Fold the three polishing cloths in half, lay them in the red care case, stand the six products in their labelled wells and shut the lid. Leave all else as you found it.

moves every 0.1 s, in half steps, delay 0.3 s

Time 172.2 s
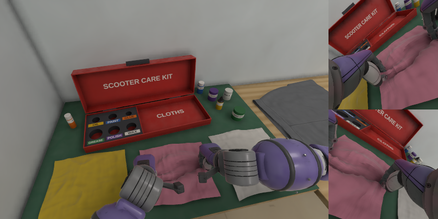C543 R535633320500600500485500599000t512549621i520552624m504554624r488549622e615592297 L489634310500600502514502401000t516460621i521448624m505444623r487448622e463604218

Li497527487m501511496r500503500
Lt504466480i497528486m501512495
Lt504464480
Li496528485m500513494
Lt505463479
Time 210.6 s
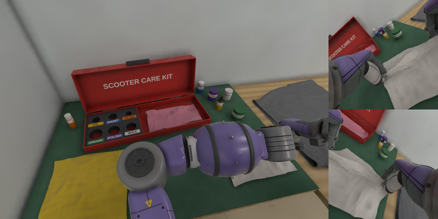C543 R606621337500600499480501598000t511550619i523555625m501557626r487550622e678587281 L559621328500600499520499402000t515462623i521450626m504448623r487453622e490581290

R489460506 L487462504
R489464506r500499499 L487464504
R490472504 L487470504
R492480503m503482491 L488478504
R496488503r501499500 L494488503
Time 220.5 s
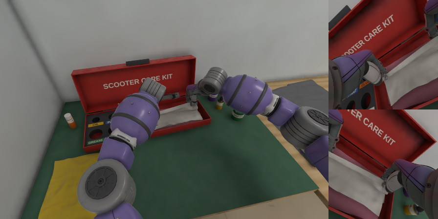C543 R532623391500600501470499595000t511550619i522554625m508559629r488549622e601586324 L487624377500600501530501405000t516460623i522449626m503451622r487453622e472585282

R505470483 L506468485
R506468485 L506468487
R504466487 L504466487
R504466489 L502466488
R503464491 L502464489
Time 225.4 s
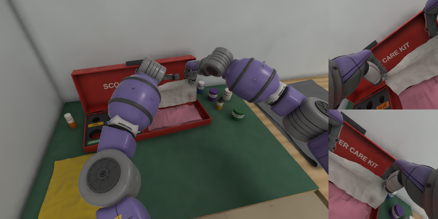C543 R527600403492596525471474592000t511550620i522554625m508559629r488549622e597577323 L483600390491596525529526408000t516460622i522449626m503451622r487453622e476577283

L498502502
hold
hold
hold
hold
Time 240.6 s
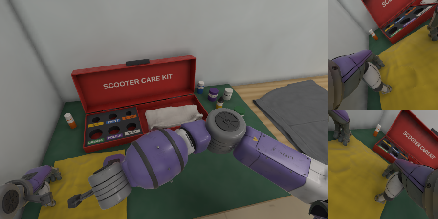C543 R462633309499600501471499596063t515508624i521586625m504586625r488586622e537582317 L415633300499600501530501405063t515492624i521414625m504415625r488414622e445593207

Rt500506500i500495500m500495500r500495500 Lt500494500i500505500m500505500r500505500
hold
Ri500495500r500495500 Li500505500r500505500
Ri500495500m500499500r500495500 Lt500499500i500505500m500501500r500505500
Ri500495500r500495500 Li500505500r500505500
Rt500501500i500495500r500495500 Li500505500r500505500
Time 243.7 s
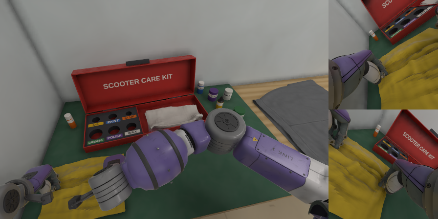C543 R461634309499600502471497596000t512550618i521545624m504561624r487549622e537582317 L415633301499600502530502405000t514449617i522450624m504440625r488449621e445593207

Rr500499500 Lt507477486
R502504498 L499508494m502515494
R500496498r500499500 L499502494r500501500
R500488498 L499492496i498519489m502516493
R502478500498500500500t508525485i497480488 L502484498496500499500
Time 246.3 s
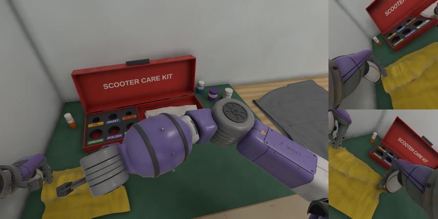C543 R463617308500600500471500596000t511551618i520541622m502559625r487547622e539573317 L417618301500600499530499405000t512447618i520457623m505442627r488453621e445588209

R517458507 L517458503
R520460509500498500500e521468507 L519458505
R522462513500496500500e528460508 L523460506500498500500e503476506
R525464516500496500500e533466513 L527464506500494500500
R527466518500494500500 L531466505500492500500
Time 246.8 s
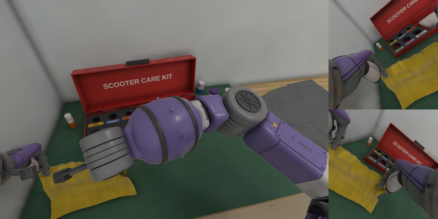C543 R467606309500600500471500596000t511551618i520541622m502559625r487547622e543564317 L420606301500600500530500405000t512447618i520457623m505442627r488453621e445583211

R530470519500492498500 L534472507500492500500
R530476519500490498500 L532476507500492500500
R528480520500492500500 L529480505500492500500
R523484516500494500500 L525484506500492500500
R516490512500494500500 L519488505
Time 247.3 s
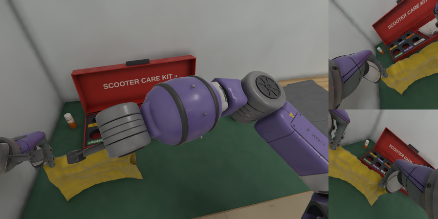C543 R473596313500600500466500594000t511551618i520541622m502559625r487547622e551557321 L427597303500600500534500406000t512447618i520457623m505442627r488453621e446578212

R507496505
hold
hold
hold
hold
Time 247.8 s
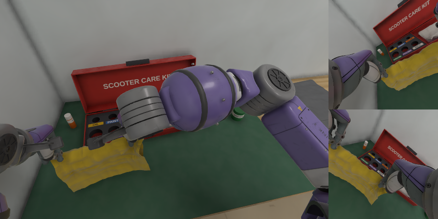C543 R479593317500600500460500592000t511551618i520541622m502559625r487547622e557556325 L433593304500600500539500408000t512447618i520457623m505442627r488453621e446576214

L500500500500498500500
hold
hold
hold
hold
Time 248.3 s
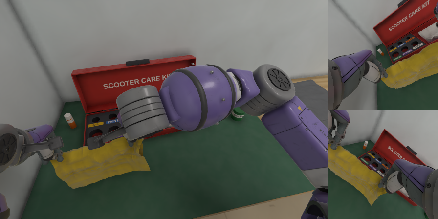C543 R478593317500600500460500592000t511551618i520541622m502559625r487547622e557556325 L433593304500600500539500408000t512447618i520457623m505442627r488453621e446576214

hold
hold
hold
hold
hold
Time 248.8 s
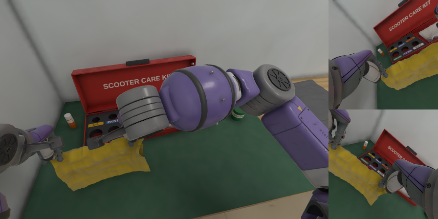C543 R478593317500600500460500592000t511551618i520541622m502559625r487547622e557556325 L433593304500600500540500408000t512447618i520457623m505442627r488453621e446576214

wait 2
R515496506 L515496504
R530492511 L532492509
R547486517 L549488514
R558486521500498500500 L560486519500498500500
R563486524 L564486520
R563488524 L564488522e508478523
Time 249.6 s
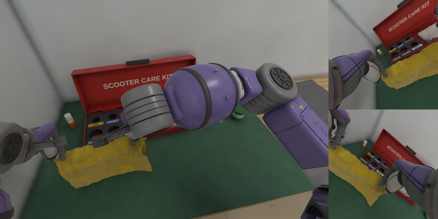C543 R481592318500600500460500592000t511551618i520541622m502559625r487547622e559555327 L436592305500600500540500408000t512447618i520457623m505442627r488453621e447576215

R563488524500498498500 L562490522500498498500e508480527
R563490524 L563490524e509486533
R563492526 L563492526e510488535
R563494528 L563494526e512486537
R561494528500498500500 L563494526e514484538
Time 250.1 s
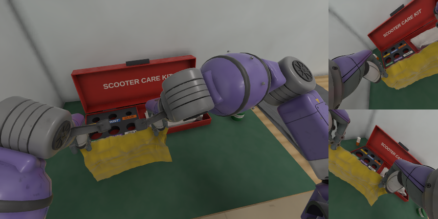C543 R497589324500600500459500591000t511551618i520540622m502559625r487547622e574555334 L452589310500600500541500409000t512447618i520457623m505442627r488453621e448572220

R561498528 L561498526498498500500e517484540
R561496528 L561496528
R561496528 L563496528
R557496527 L557498527
R551498524 L553498524
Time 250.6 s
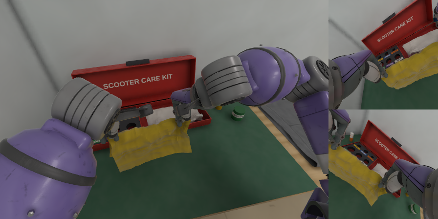C543 R514587331500600500458500591000t511551618i520540622m502559625r487547622e591557339 L469587317500600500542500409000t512447618i520457623m505442627r488453621e452568230

R542500519 L542498519
R529500514 L529498514
R513500508 L513500506
hold
hold
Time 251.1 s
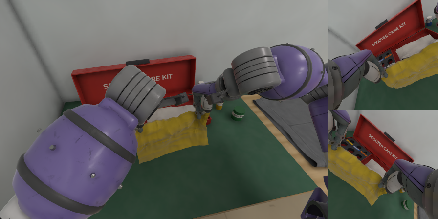C543 R528587338500600500458500591000t511551618i520540622m502559625r487547622e606561340 L483587323500600499542499409000t512447618i520457623m505442627r488453621e457565240

hold
hold
hold
hold
hold
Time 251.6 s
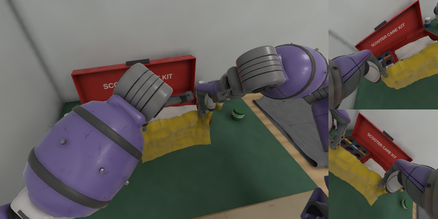C543 R530587339500600500458500591000t511551618i520540622m502559625r487547622e608562340 L485587324500600499542499409000t512447618i520457623m505442627r488453621e458565242

B503499500
B512497499
B527492497
B542488496
B551486495
R499502504 B552486495
L500500500 B546487495
B534490497
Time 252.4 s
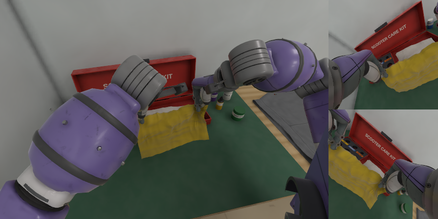C543 R527586348500600500459500591000t511551618i520540622m502559625r487547622e605562350 L482586333500600500542500409000t512447618i520457623m505442627r488453621e454565252

B517495498
hold
hold
hold
hold
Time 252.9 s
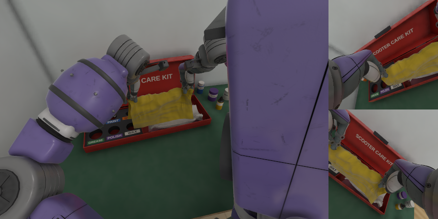C543 R520587370500600499460501592000t511551618i520540622m502559625r487547622e598562369 L474587356500600499540499409000t512447618i520457623m505442627r488453621e446565273

hold
hold
hold
hold
hold
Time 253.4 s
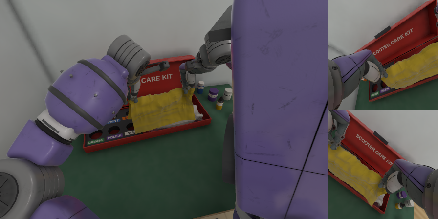C543 R520587368500600500460500592000t511551618i520540622m502559625r487547622e598562368 L475587355500600499540499408000t512447618i520457623m505442627r488453621e446565273

hold
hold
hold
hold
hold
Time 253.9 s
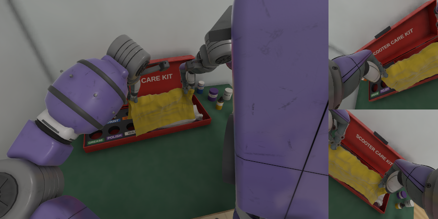C543 R520587368500600500460500592000t511551618i520540622m502559625r487547622e598562368 L475587355500600499540499408000t512447618i520457623m505442627r488453621e446565273

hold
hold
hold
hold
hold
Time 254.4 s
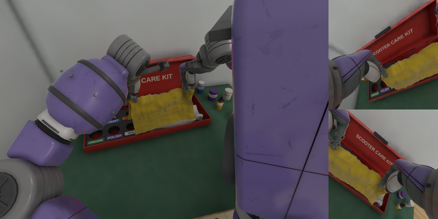C543 R520587368500600500460500592000t511551618i520540622m502559625r487547622e598562368 L475587355500600499540499408000t512447618i520457623m505442627r488453621e446565273

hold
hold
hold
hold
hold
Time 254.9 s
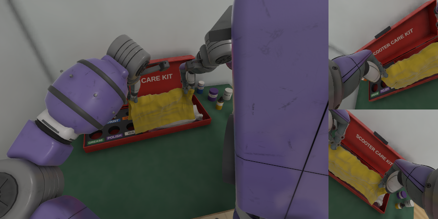C543 R520587368500600500460500592000t511551618i520540622m502559625r487547622e598562368 L475587355500600499540499408000t512447618i520457623m505442627r488453621e446565273

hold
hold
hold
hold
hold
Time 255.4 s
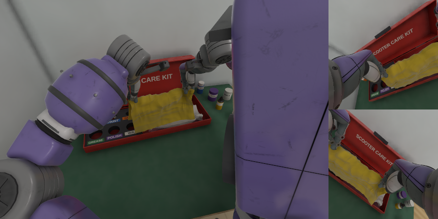C543 R520587368500600500460500592000t511551618i520540622m502559625r487547622e598562368 L475587355500600499540499408000t512447618i520457623m505442627r488453621e446565273

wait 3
R506500509 L506500509
R511500518502500502500 L511500518502500502500
R517502530 L517502528504500501500
R520502535504500501500 L518502536504500501500
R519502539504500501500 L519502539504500501500
R519504541507500503500 L519502541507500503500
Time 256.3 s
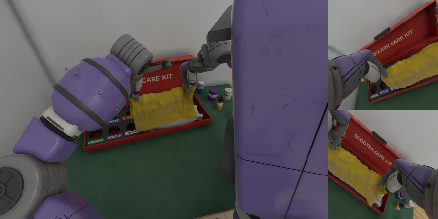C543 R521586370500600501460499592000t511551618i520540622m502559625r487547622e600563368 L476587356500600500540500408000t512447618i520457623m505442627r488453621e447565275

R517504542507500503500 L517504540507500503500
R515504542507500503500 L515506542507500503500
R513506542507500503500 L511506543507500503500
R511508541507500503500 L511506541507500503500
R507506541507500503500 L507506541509500503500
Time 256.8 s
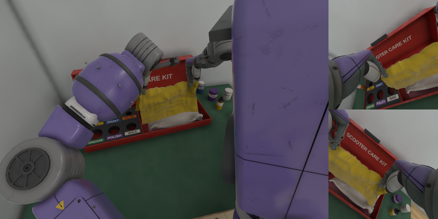C543 R526587381498600506460494591000t511551618i520540622m502559625r487547622e607567368 L481587368498600505540505409000t512447618i520457623m505442627r488453621e452565282

R505506544507500503500 L505506544509500503500e517502519
R503510544509500503500 L503508544509500503500e517500517
R501512542509500505500 L503510542509500505500
R501512542509500505500 L501512540509500505500
R499512541509500505500 L499514541509500503500
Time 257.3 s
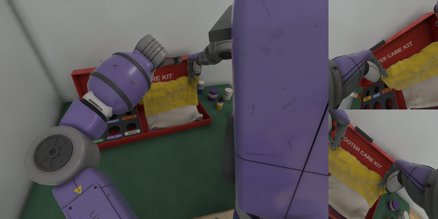C543 R528589393495599511460488591000t511551618i520540622m502559625r487547622e611571368 L483589379495599511540512409000t512447618i520457623m505442627r488453621e457566288

R496512539509500503500 L496512539509500503500
R496514535507500503500 L496514535507500503500
R496510527505500503500 L494510527507500503500
R497508519505500503500 L497508519
L497502509
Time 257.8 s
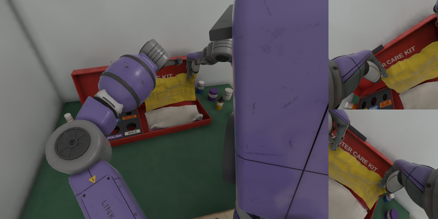C543 R528592404492598518460480590000t511551618i520540622m502559625r487547622e613574368 L483592390492598518539520410000t512447618i520457623m505442627r488453621e461568293

hold
L500500500
hold
hold
hold
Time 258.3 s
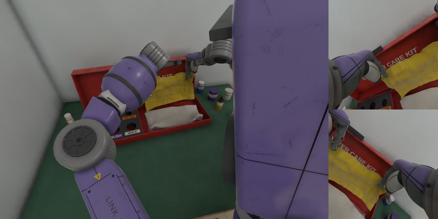C543 R527594407491597521461477589000t511551618i520540622m502559625r487547622e614576368 L482593393491598520539522411000t512447618i520457623m505442627r488453621e463570295

hold
hold
hold
hold
hold
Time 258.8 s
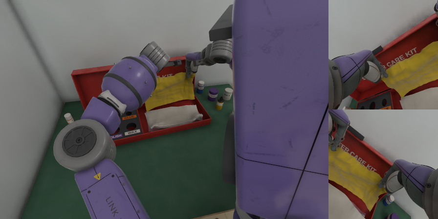C543 R527594407491597521461477589000t511551618i520540622m502559625r487547622e614576368 L482594393491598520539522411000t512447618i520457623m505442627r488453621e463570295

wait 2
R498502502502500502500 L500500502504500501500
R499502506507500503500 L499500504509500505500
R497506509511500504500 L497502507511498506500
R497508509513500506500 L497502509513498506500
R497510509515500506500 L500502510515500506500
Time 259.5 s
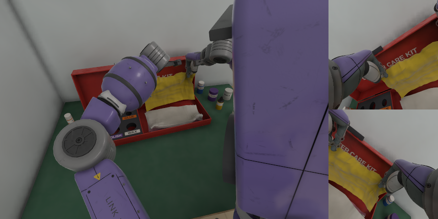C543 R527594407490597521461476589000t511551618i520540622m502559625r487547622e614576368 L482593394491597521539523411000t512447618i520457623m505442627r488453621e463570295

R497512509515500506500 L499502508515500506500m500515492
R497518509513500506500 L499504506513500506500
R497522507511500504500 L499504506511500504500
R499526504e508506497 L499510504507500503500t509476484i498515490r500496500
R498526500 L498516502e498500498
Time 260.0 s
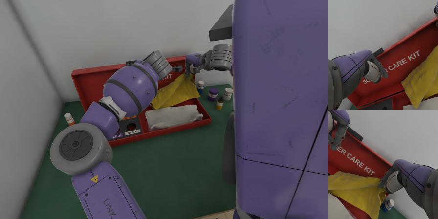C543 R526596410486593533462464585000t511551618i520540622m502559625r487547622e616578368 L481594396485593533538536415000t511447618i520458622m505443626r488453621e461572294

R500524500 L500522500e498502498
R500524498 L502522498t508482490i499510495m500514493
R503518491496500499500 L503520491496500499500t506489496i500505497m499511495
R506512485491500497500 L504514485491500495500t505496500i500502498m499509496
R507506481489500496500 L507508481489500496500t505503503i503498500m499506498
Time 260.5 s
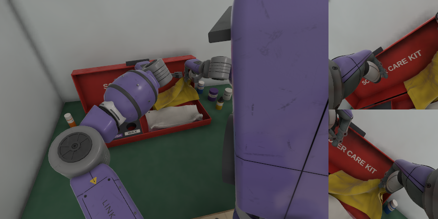C543 R526602411484591537463460584000t511551618i520540622m502559625r487547622e618581367 L481597397483591538537541417000t511447618i520460621m505442627r488449621e460573294

R507504479487500494500 L507506479487500496500t505511505i504494503m500504499
R506504477487500494500 L506506477487500494500t503511504
R506504477489500494500 L506506477489500494500
R505502479489500496500 L505506479489500496500t502508503i501497501
R505502481491500495500 L505504481489500496500
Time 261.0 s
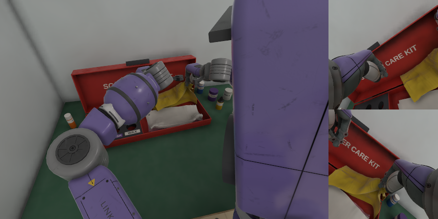C543 R527605407487594530462467586000t511551618i520540621m502559625r487547622e618581367 L482601393486594531538534414000t511449620i522455623m503443627r488449621e459574293

R506502485493500497500 L506502485491500497500
R502500489493500497500 L504502489495500497500t501507502
R501500496 L501502496498500498500i501496501
Lt501507502
L500500500i502496502
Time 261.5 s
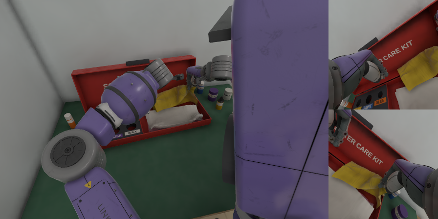C543 R529606401491597522461476589000t511551618i520540621m502559625r487547622e618580367 L484602387490597522540524411000t511451621i522454623m503444627r488449621e458573292

hold
Li501499501m500502499
Lt502495498i499504498m501503498
R500496500 L498498498500500498500t502498499i499501499m500499499r499497501
R498490500 L493496495499502496500t501514502i500487502m500486501r499488502
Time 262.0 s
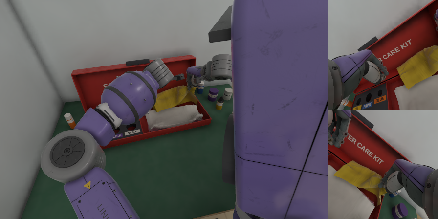C543 R529606400491598520461478589000t511551618i520540621m502559625r487547622e618580367 L484602387490597521540523411000t512457622i524450625m503446626r488449621e457573292

R496480501502500502500 L488494490499506494500t501533503i501469503m500475502r500471501
R494472501 L484490486500508490500t501536502i501468501m500473500r500469500
R492468501 L481488483500508488500i500475499r501479499
R492468499 L481488483500508488500i497487498m500489498r501489499
R492468499502500502500 L481490485500508486500
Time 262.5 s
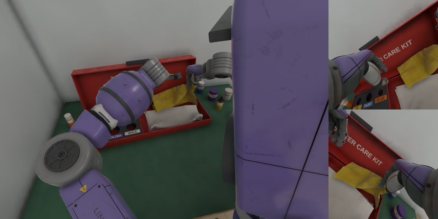C543 R529603401491597521461477589000t511551618i520540621m502559625r487547622e617579368 L483601385494598521538521410035t513478625i525430627m504427627r487428623e456574290

R494468499e494482499 L484490486500508486500t501501500m500497500e482502479
R494466501 L486492486500506486500t501499500i499500500
R494466499502500500500 L487490484502506486500t501499500
R493468497502500502500 L490494486502506486500
R494468499502500502500 L490494487500504486500
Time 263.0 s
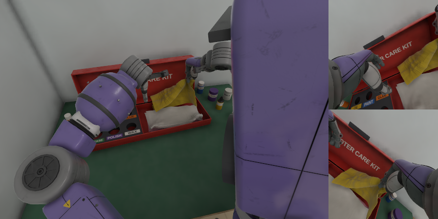C543 R527595401490597522461476589000t511551618i520540621m502559625r487547622e615576368 L479598381507598521534517408069t514495624i522411625m504412625r488412622e450575284

R494466499 L494494489499504484500
R493466497502500502500 L494496491501502484500
R493468497504500501500 L494498491501502484500
R493468495 L496498490501502484500
R495468495 L496498490501502484500
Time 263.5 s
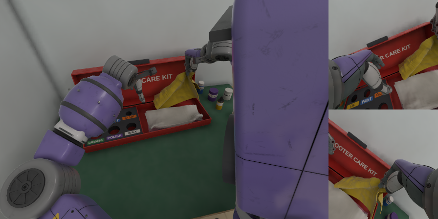C543 R525586400489597524461474588000t511551618i520540621m502559625r487547622e612572368 L477596378522595521532513406068t515495624i521412625m504412625r488412622e446578279

R495466497502500502500 L498498490501502484500
R493468497 L496498488501502484500
R493468495504500501500 L498500490501502484500
R495470495 L498500490501502484500
R495470495e486494502 L501500492501500484500
